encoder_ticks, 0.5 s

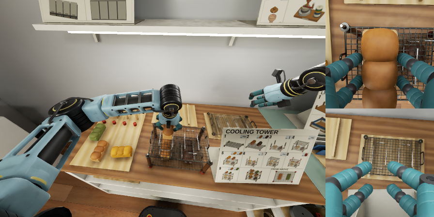R joints 126 74 -118 101 -92 65 -67, 562 -384 1189, 53 4 -85, 8 -100 1, 20, tips 18 -18 131, 19 18 131, -19 18 131, -19 -18 131. L joints 81 21 -80 106 -112 97 -8, 456 13 1093, 27 1 -96, 0 -100 -1, 45, tips 19 31 131, 19 -31 131, -19 -31 131, -19 31 131. Torso joints 811. Base. Head 6 44. Camera 136 7 1515, 71 8 -70, 10 -99 0
3486,2895,703,3202,1005,2793,1281,20,18,-18,131,19,18,131,-19,18,131,-19,-18,131,2969,2288,1140,3256,773,3156,1953,45,19,31,131,19,-31,131,-19,-31,131,-19,31,131,811,0,0,2048,2116,2548

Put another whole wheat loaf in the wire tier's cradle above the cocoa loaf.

3487,2894,703,3203,1005,2793,1283,20,18,-18,131,19,18,131,-19,18,131,-19,-18,131,2981,2032,1100,3055,744,3141,2016,31,19,29,130,19,-28,130,-19,-27,130,-19,27,130,810,0,0,2048,2116,2548
